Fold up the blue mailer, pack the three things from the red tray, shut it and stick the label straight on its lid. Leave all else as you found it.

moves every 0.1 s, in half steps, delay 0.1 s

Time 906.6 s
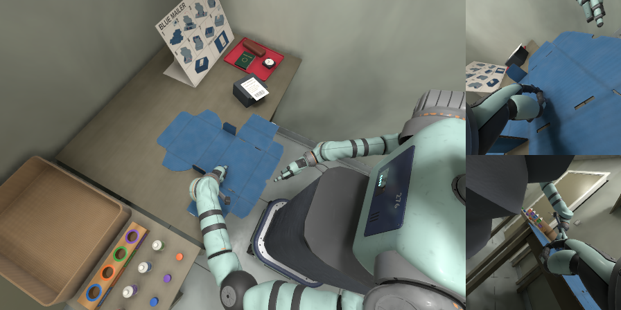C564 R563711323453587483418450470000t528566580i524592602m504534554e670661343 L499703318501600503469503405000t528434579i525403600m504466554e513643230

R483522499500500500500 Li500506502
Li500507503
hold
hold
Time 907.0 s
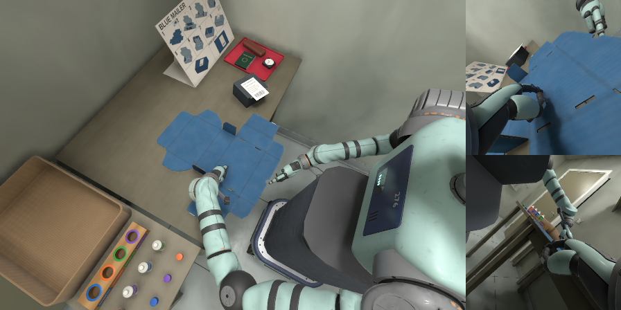C564 R561715323453587483418450470000t528566580i524592602m504534554e667662344 L499703318502600504469504405000t528434579i525403600m504466554e513643230

Li499509503
Li499509503
Li499510504
R498498501 Li499509503
Li499510504
Li499511504
hold
R502498506 Li499512504
R512496521500506500500
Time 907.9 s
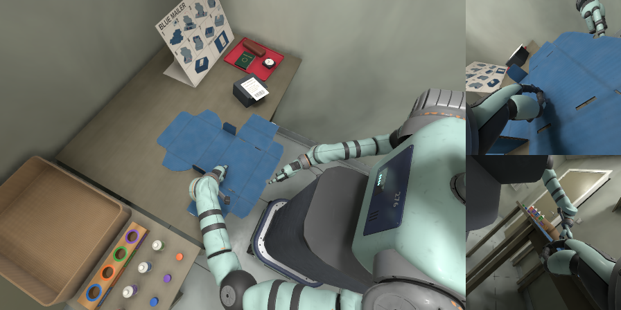C564 R561715323453587483418450470000t528566580i524592602m504534554e667662344 L499703318502600504469504405000t528434579i524404600m504466554e513643230

R518490534500510500500 Li499513504
R507476532499508498500
R488460522
R478454517503500493500 Li499513504
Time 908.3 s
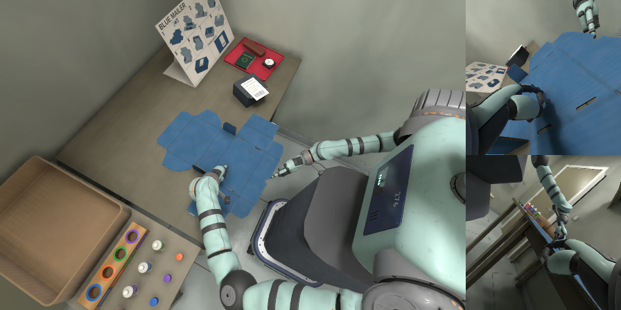C564 R563711329453587485417451475000t528566580i525591602m504534554e670661344 L499703319502600504469504405000t528434579i524405601m504466554e513643230

R473452518502500489500
R469454518503502486500i498505499 Li501514505
R464454522504502485500i498507498
R461460524505502482500i498509497e450526493 Li502515505
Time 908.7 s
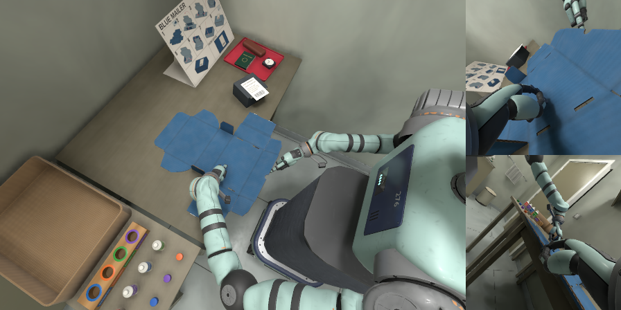C564 R558701333460591487413458473000t528566580i526584605m504534554e666664340 L499703319501600504470504405000t528434579i521404601m504466554e513643230

R456466524507502481500i498509497 Li504517505
R453472527506504479500i497508497
R452478529506504479500i497509497 Li504518505
R452488529506502479500i496508496 Li503519506
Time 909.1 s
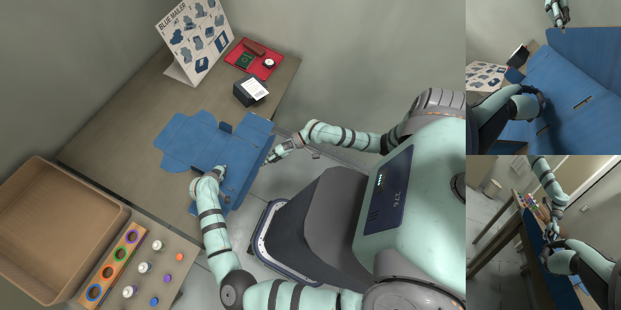C564 R549694339475597492408474472000t528566580i526591602m504534554e652669344 L499703319501600504470504405000t528434579i521404601m504466554e513643230

R454500528505502482500i495507497
R459514525502502489500 Li503520505
R466522520i494505498 Li504518505
R480516513502502499500i495503498
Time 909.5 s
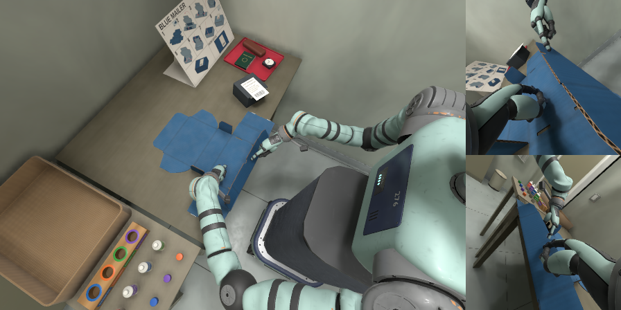C564 R541696344483598494406482471000t528566580i525596600m504534554e640670350 L499703319502600504470504405000t528434579i521405601m504466554e513643230

Li504520505
Ri494503499 Li505520505
Ri493500501
R498500501 Li505521505
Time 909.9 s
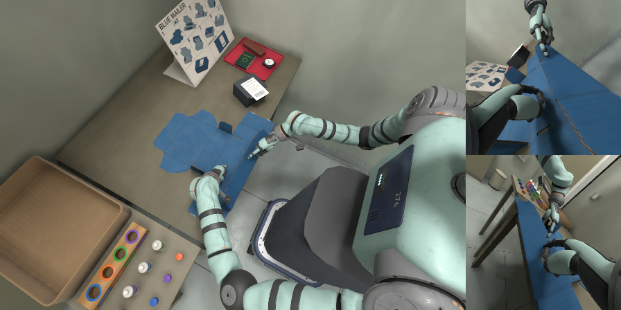C564 R540697345482598494406481471000t528566580i526595600m504534554e640670350 L499703319501600504470504405000t528434579i522405601m504466554e513643230

R513488491i492502499e509504484 Li505521505
R533474481i493500500e526502481 Li505522505
R553476475e548496478
R568486476e567490477
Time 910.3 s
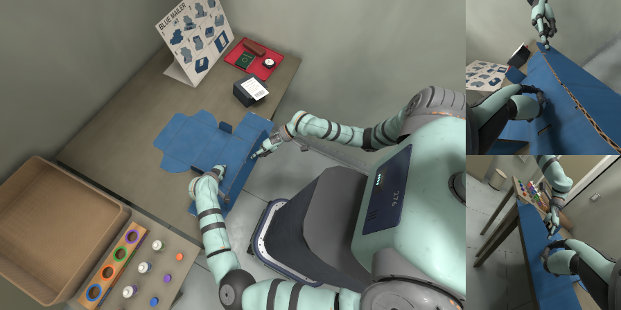C564 R547693341483598495406482472000t528566580i520596600m504534554e646669346 L499703319502600504470504405000t528434579i524406601m504466554e513643230

R577502497499498503500i499498501e579480488 Li503523504
R578514520497498507500i502498501e588468502
R575520541496496508500i504498501e588458516 Li501523504
R570524554497494509500i505498501
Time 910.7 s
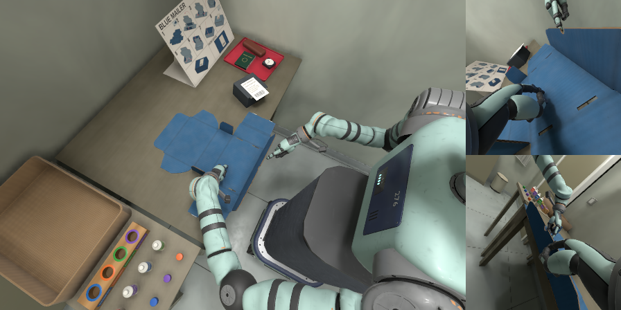C564 R564696345479597493407478470000t528566580i521594602m504534554e665663346 L499703319502600504470504405000t528434579i526408602m504466554e513643230

R557528561496494512500 Li500522504
R541530562494494513500
R520530556495496511500e511480527
R506524544498496508500
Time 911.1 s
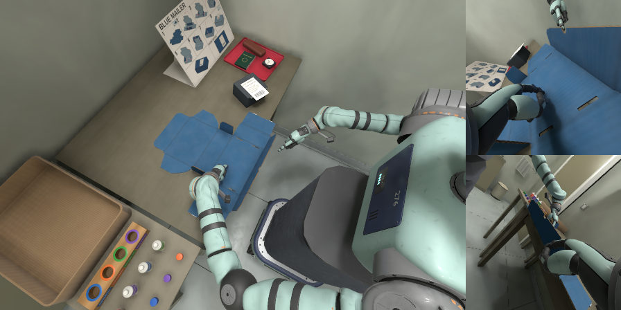C564 R573703359470595488411468468000t528566580i524592602m504534554e674654354 L499703319502600504470504405000t528434579i526408602m504466554e513643230

R501512523499498506500 Li499522504
R499502506
R499498498
Li498522504
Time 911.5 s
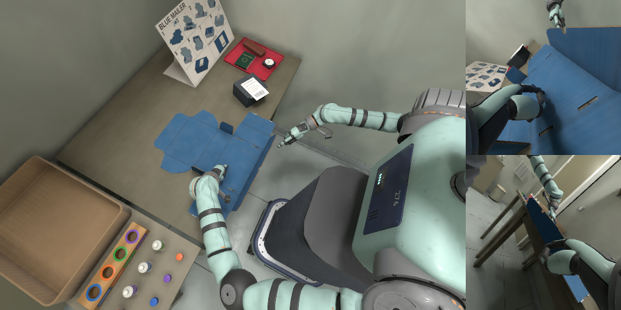C564 R573704362468594487412465467000t528566580i524592602m504534554e673654355 L499703319502600504470504405000t528434579i526408602m504466554e513643230

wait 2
R498498497 Li498522505
R499496496
R499496496
R499498498 Li498521504
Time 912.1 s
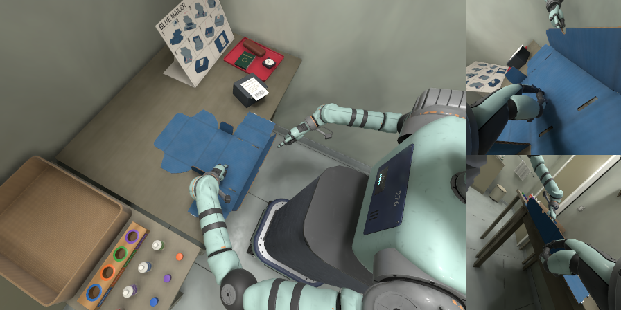C564 R573704361468594488412466467000t528566580i524592602m504534554e673654355 L499703319502600504470504405000t528434579i525408602m504466554e513643230

hold
hold
R482492517502492496500
R467486534504484492500
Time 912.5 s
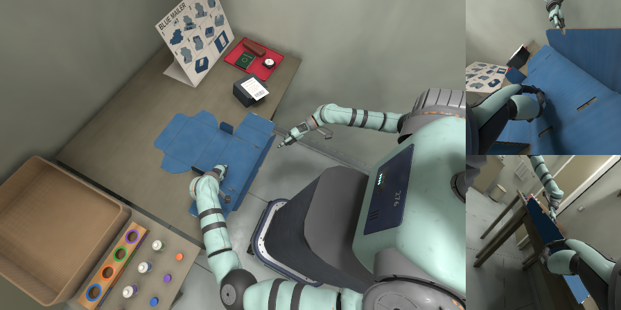C564 R571704363469594487413467465000t528566580i524592602m504534554e671654358 L500703319502600504469504405000t528434579i524408602m504466554e513643230

R462486540504482492500
R461484538504480492500
R456480534507476488500 Li499520504
R448476527509472484500
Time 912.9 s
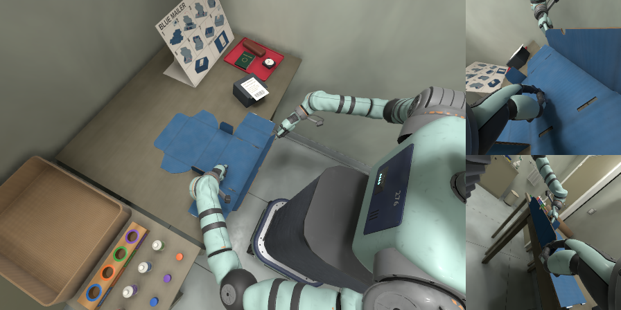C564 R563701371478597487417474450000t528566580i524592602m504534554e658652373 L500702319502600504469504405000t528434579i524408602m504466554e513643230

R445474518511470483500
R442474510512468485500 Li498520504
R440476499511468488500i499501499 Li498519504
R442480488512470489500
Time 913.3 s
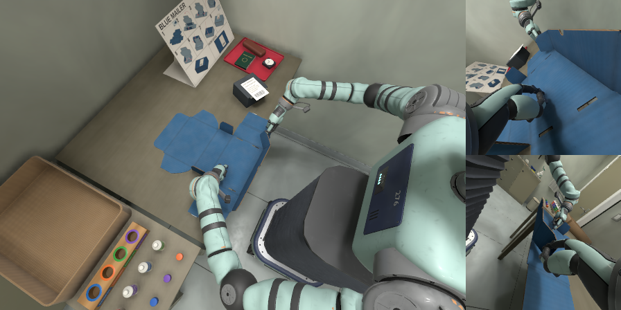C564 R550696374492599491430488429000t528566580i525591603m504534554e639647384 L499702319502600504469504405000t528434579i525409602m504466554e513643230

R448484479512470489500i499502499
R452486472511470491500
R458490466508468494500
R464494464506464498500i499502499
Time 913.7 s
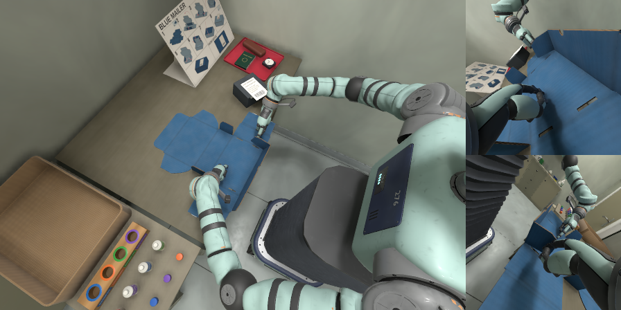C564 R540694369499600499449499414000t528566580i524591602m504534554e621645387 L499702319502600504469505405000t528434579i524408602m504466554e513643230

R472500461502464499500
R480504458500466500500i500502499 Li498519504
R485506459500464500500
R492506462500466500500 Li498518503
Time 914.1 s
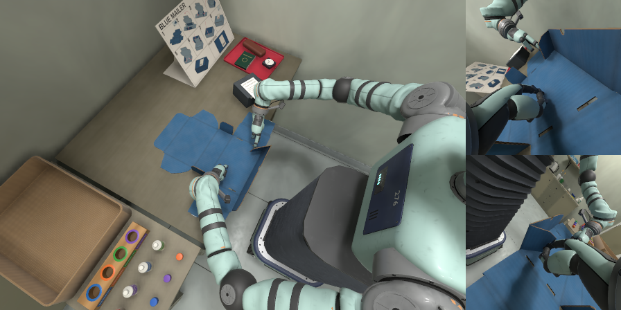C564 R535695359500600500479500402000t528566580i523592602m504534554e610645384 L500703319502600504469504405000t528434579i524408602m504466554e513643230

R499508467500472500500i501501500
R504508473500476500500
R504504485 Li498519504
R501500494i501502500 Li498520504
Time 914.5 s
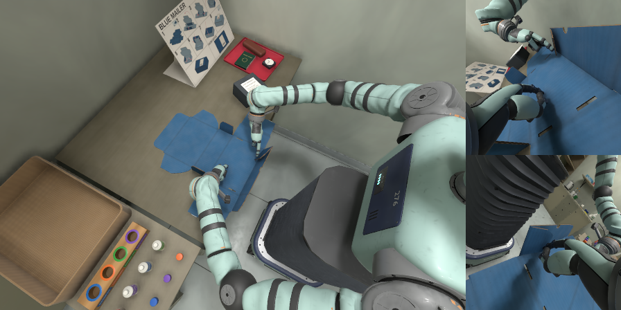C564 R536697355500600500492500400000t528566580i524592602m504534554e606645382 L499703319502600504469504405000t528434579i524407601m504466554e513643230

hold
hold
Ri501502499 Li498521505
hold
R502496506500504500500
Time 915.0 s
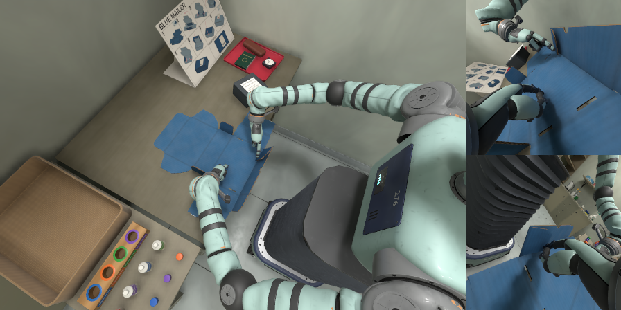C564 R536697355500600500492500400000t528566580i525594602m504534554e606645382 L499703319502600504469504405000t528434579i524408602m504466554e513643230

R501490516500514500500i500501499 Li498520505
R503486527500526500500e524502508
R508486533500534500500i500499500
R514488536500536500500i500498501 Li498520504
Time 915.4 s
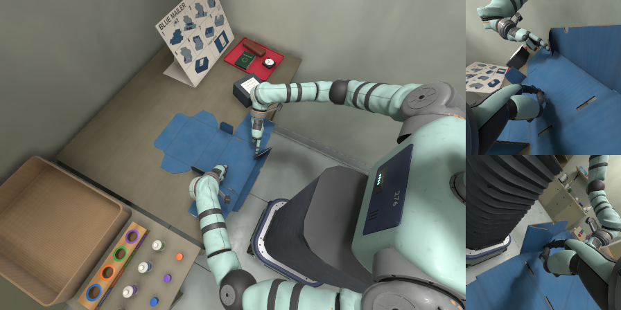C564 R536694360500600500474500403000t528566580i524595601m504534554e612645384 L499703319502600504469504405000t528434579i524408602m504466554e513643230

R520490537500536500500i500497501
R525494541497536502500
R528500546495536503500i500499500
R533512550492532506500
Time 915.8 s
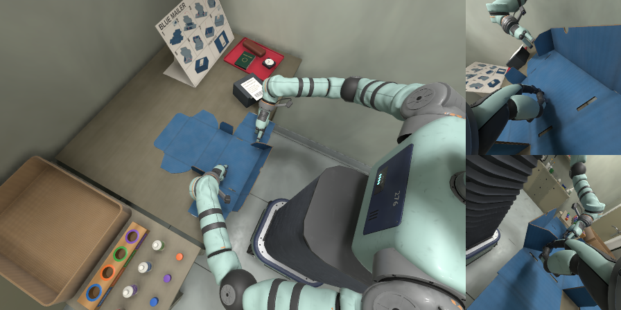C564 R542693370498600498448497414000t528566580i524592602m504534554e624645387 L500703319502600504469505405000t528434579i524408602m504466554e513643230

R540524550483528511500
R549528542479526516500
R556522523480524521500
R560518511483524521500
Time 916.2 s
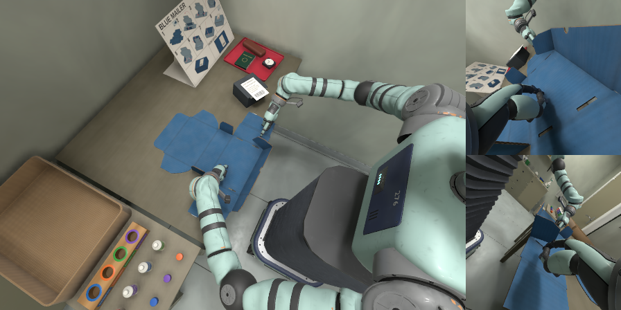C564 R552699378485598485434479428000t528566580i524592602m504534554e640649383 L500703319502600504469505405000t528434579i524408602m504466554e513643230

R562518507483524521500
R561518505480522521500
R561518505482522519500
R554526505483522521500 Li499519504
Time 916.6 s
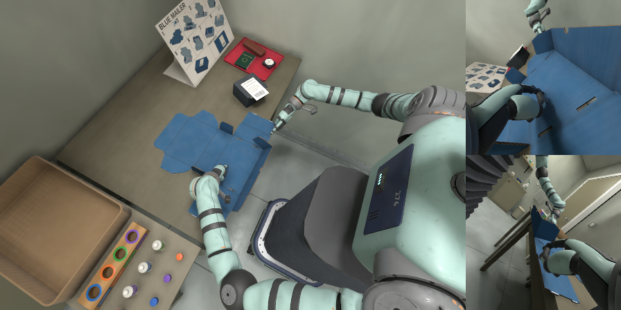C564 R566703380466591476427458446000t528566580i524592602m504534554e656653372 L500703319502600504469504405000t528434579i524408602m504466554e513643230

R539544505484522523500
R521558506486518522500
R500562507488514518500 Li499518503
R479548509492510513500
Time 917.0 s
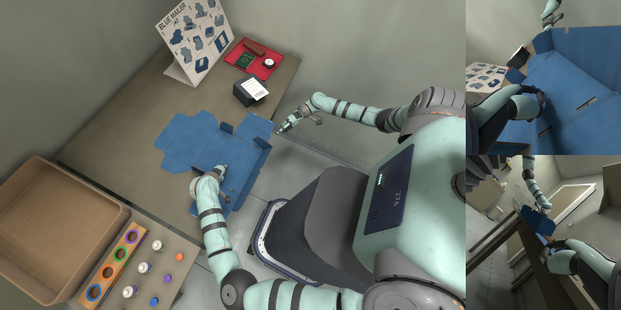C564 R570714381448580472429441462000t528566580i524592602m504534554e655661361 L500703319502600504469504405000t528434579i524408602m504466554e513643230

R463522517
R466494518 Li498519504
R483466511502500499500 Li498519504
R493446507503498498500
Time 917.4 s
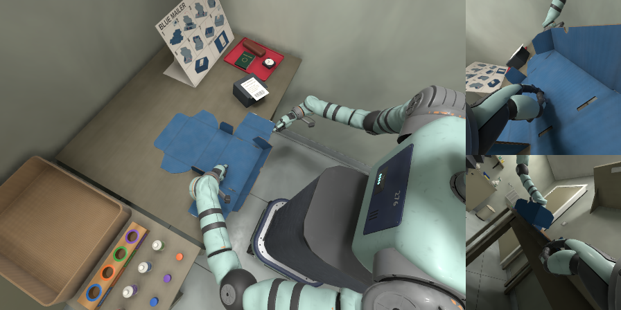C564 R564714385445579471430438464000t528566580i525592602m504534554e649662363 L499703319502600504469504405000t528434579i524408601m504466554e513643230

R490438507504492492500
R482434505506484487500
R472430504511478483500i499500500 Li499519505
R463430503512474482500
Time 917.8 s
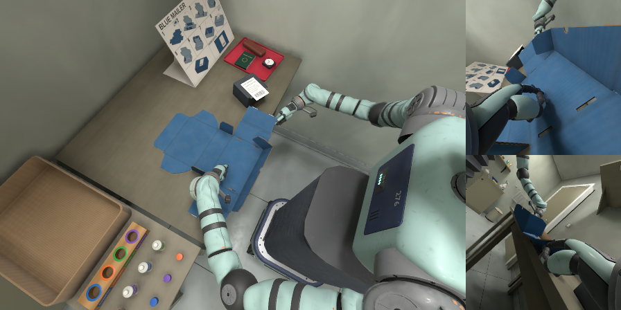C564 R561701386456585471429447453000t528566580i525591602m504534554e651656372 L500703319502600504469504405000t528434579i524408602m504466554e513643230

R457432497512470485500 Li499520505
R453436491510468486500 Li498519504
R448440487509468489500i499501500
R442448481507470493500 Li498519504
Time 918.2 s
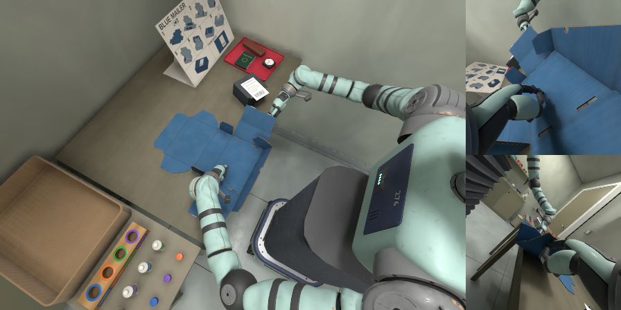C564 R551687385472591470438459433000t528566580i524590602m504534554e640647384 L500703319502600504469504405000t528434579i524408602m504466554e513643230

R437456474504470495500
R437464467503470498500i500503500
R439476459502474499500i500503499
R453484466500482500500
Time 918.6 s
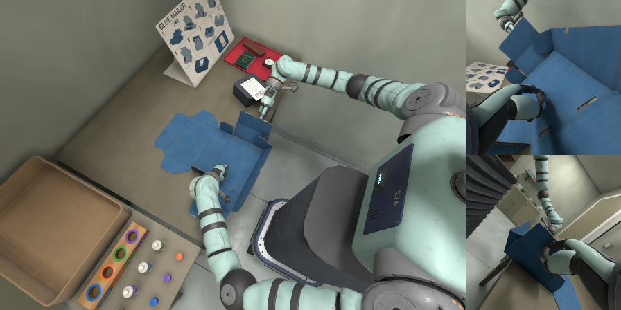C564 R538680378482593467454463420000t528566580i524592603m504534554e622643388 L500703319502600504469504405000t528434579i524408602m504466554e513643230

R479492483i501503498
Ri501503499 Li498518504
hold
hold
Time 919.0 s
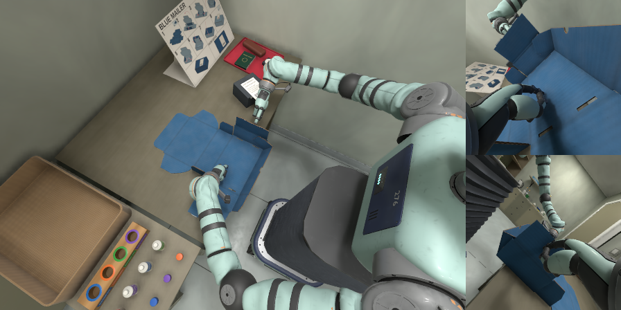C564 R536679376482593467456462418000t528566580i524593602m504534554e619643388 L500703319502600504469504405000t528434579i524408602m504466554e513643230

R527502508500510500500i501502499
R554508517500522500500
R572514517500528500500
R579520514500530500500i500501500
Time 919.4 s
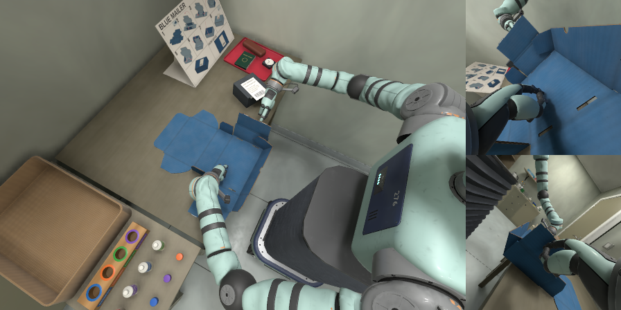C564 R546681379478593470445462425000t528566580i525595601m504534554e634644387 L499703319502600504469505405000t528434579i524408602m504466554e513643230

R582520508502530499500i500499500
R580516497502530496500i500500499 L499516491
R572504478506526491500i500498500 L497504492i499518504
R557486460510520486500 L497490492
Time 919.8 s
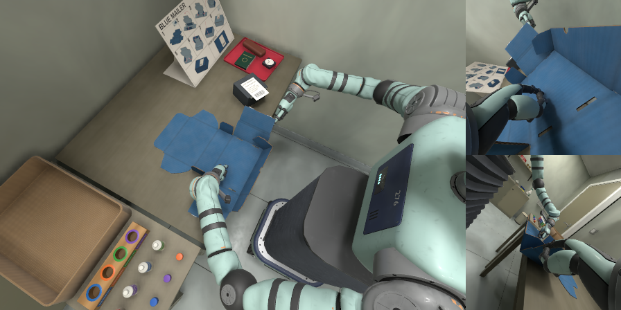C564 R565684378476595480427468439000t528566580i524593601m504534554e657643382 L499702319501600503469503405000t528434579i524412604m504466554e512643230

R513464441513510484500 L499468491
R470450426515502483500 L499446491
R445456424515496483500e431484544 L497424492i501491498
R430470427513492484500e399504536 L497412488500498500500i501485497
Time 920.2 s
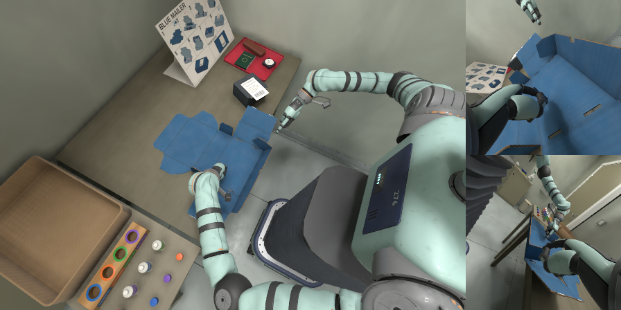C564 R560677364487599490423483438000t528566580i524593601m504534554e655637388 L499691318500600500469500405000t528434579i523423606m504466554e508637227

R420480431512490485500e380516525 L498418465502494499500
R418486434510490486500e369518513 L498436436503490498500i500491497
R417490433511490488500e366516500 L498466415508488497500
R417492433513488487500e365510489 L500490402508484497500
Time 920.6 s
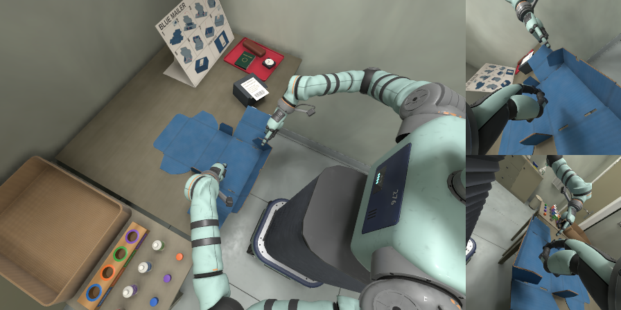C564 R542674350498600498427498432000t528566580i524593601m504534554e627640391 L498678306500600503476503403000t528434579i524408602m504466554e506631211

R419506436511490488500 L502500398508482497500
R425526442511492491500 L506508400511482498500
R445554457507494496500 L517522407513482498500
R467580472502496499500 L531534412515480497500
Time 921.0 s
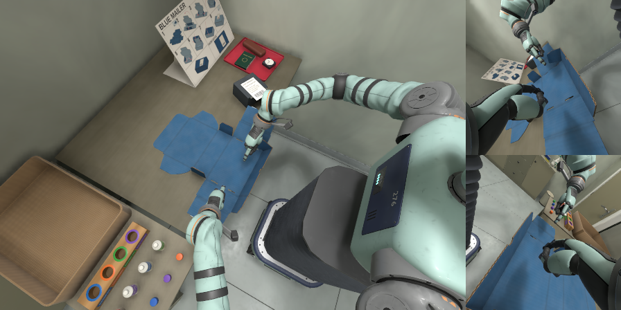C564 R526681338506600506432509428000t528566580i524593601m504534554e604643384 L500680284500599512490512401000t528434579i524407602m504466554e514630187

R482586483 L544546425516478499500
R491578489 L551554435517478501500
R498564497 L552558441520478501500
R501548502 L549556448520478501500
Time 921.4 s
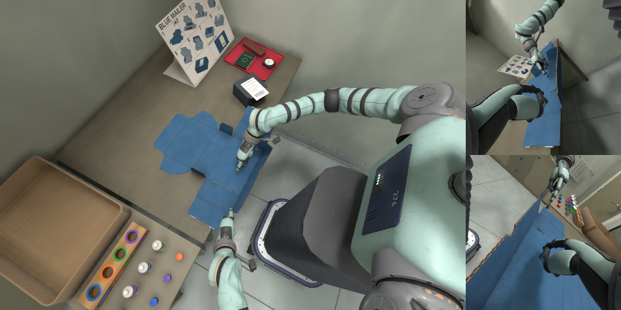C564 R523698335507600506432509427000t528566580i524593601m504534554e603650376 L510692269497597526507526404000t528434579i524407602m504466554e532634170

R505534504 L542546458514482500500
R506526506 L532532469510488501500
R506522506 L516518484
R504520502i500499501
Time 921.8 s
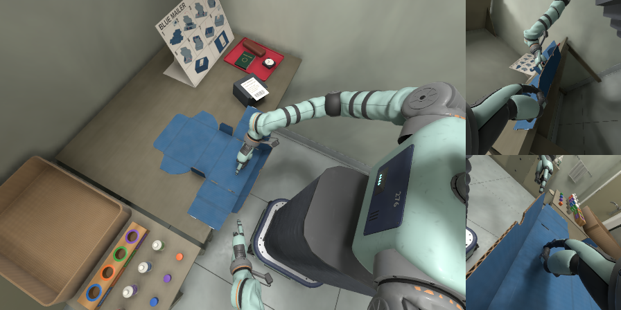C564 R524702336504600504432505427000t528566580i524596600m504534554e604652375 L517699263494594534516534407000t528434579i524407602m504466554e542636164

L498500501
Ri500497502
Ri499495502
Ri499494503 L501500502
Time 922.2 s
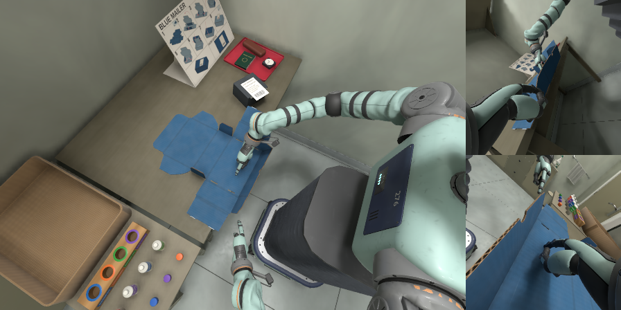C564 R523702336503600503432504427000t528566580i525597600m504534554e605652375 L517700263494594533516534407000t528434579i524407602m504466554e543636164

Ri499493503 L507516514
Ri499493503 L514530529
Ri499492503 L516524542
Ri499491504 L510508551
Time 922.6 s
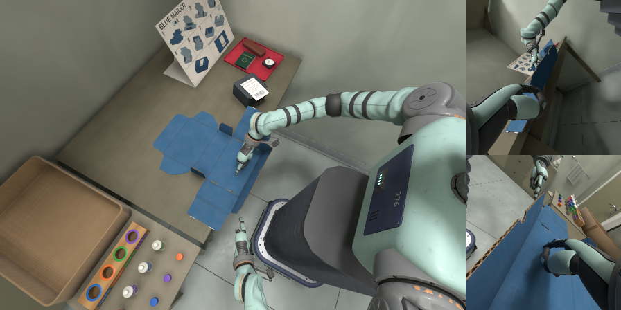C564 R523702336503600502432504427000t528566580i525596600m504534554e605652375 L519705269494594533515534407000t528434579i524407602m504466554e546645169

Ri499490504 L482490538492508498500e476518533
L455476523484520498500e422476528
Ri499491503 L446470519483526499500
Ri499491503 L447468525482530498500
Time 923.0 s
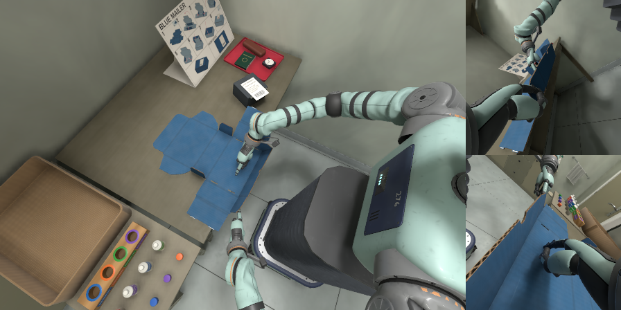C564 R523702336503600502432504427000t528566580i524595601m504534554e605652375 L512701275498597525504525403000t528434579i524407602m504466554e534643176

Ri499490503 L453468534482532498500
Ri499489504 L460470541482530502500
Ri498488504 L470472549482530502500
Ri498487504 L478476553482532502500i500499500
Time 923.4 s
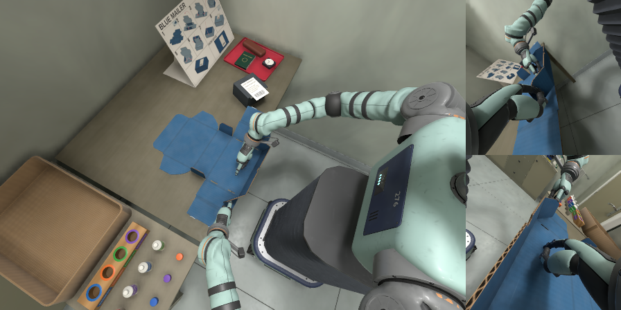C564 R523702335503600502432504427000t528566580i525595601m504534554e605652375 L503695283502599511480511403000t528434579i524409602m504466554e517637190

L486482555486532504500i500499500
Ri498486504 L496486555489530505500
L506490552491532504500i500498500
Ri498486504 L512494550494534502500
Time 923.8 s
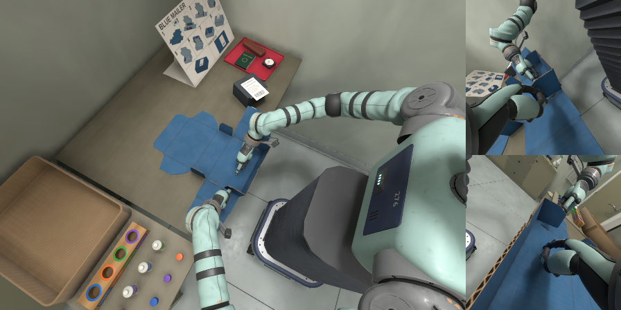C564 R523702335503600502432504427000t528566580i524594601m504534554e605652375 L502693295501600501456501410000t528434579i524409603m504466554e509635207

L518500545497534502500i500498499
Ri498485504 L522506541499536503500i500500499
L524510532500536500500
L527510526500534500500i500497499
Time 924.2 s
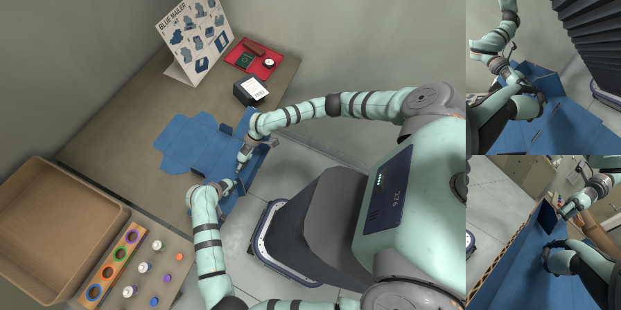C564 R523702335503600502432504427000t528566580i524594601m504534554e605652375 L506694304500600500433500426000t528434579i524410602m504466554e508636220

Ri498484505 L527510518500530500500
L522510512500522500500
Ri498483505 L513506506500512500500i501498499
hold
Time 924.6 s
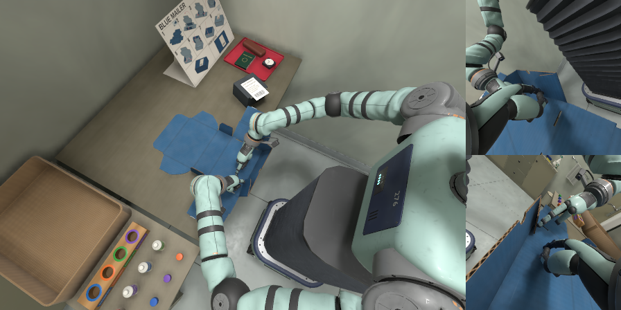C564 R523702335503600502432504427000t528566580i525594601m504534554e605652375 L511697307500600500421500439000t528434579i524407602m504466554e508637226

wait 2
Ri497482505 Li501500500
hold
Li500501500
L498500501
Ri498482504
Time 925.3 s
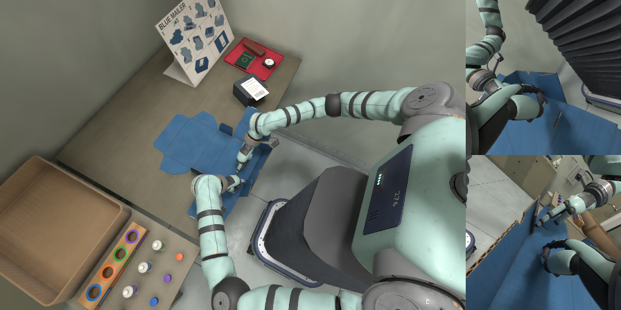C564 R523702335503600502432504427000t528566580i524594602m504534554e605652375 L511697307500600500421500439000t528434579i524407601m504466554e508638227

L500498500i500501501
hold
Ri498481504 L499498498
L491494494500490500500
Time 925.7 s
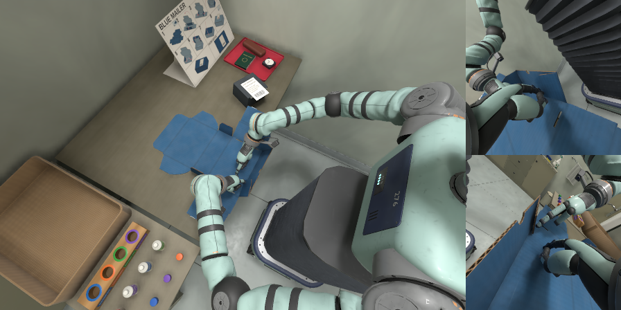C564 R523702335503600502432504427000t528566580i524593601m504534554e605652375 L511697307500600500421500439000t528434579i524408602m504466554e508637226

L485490488500480500500
Ri497480505 L479486483500474500500
L475486476500468500500
L477488469502466499500i501499499
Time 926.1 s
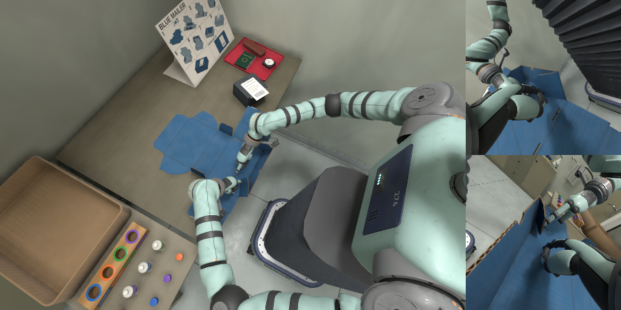C564 R523701335503600502432504427000t528566580i524593601m504534554e605652374 L507695304500600500432500426000t528434579i524408602m504466554e508636219

L478490464502466499500i501500499
L478496459502466499500
Ri498480504 L471498459500468500500i499500500
L452490472498478501500
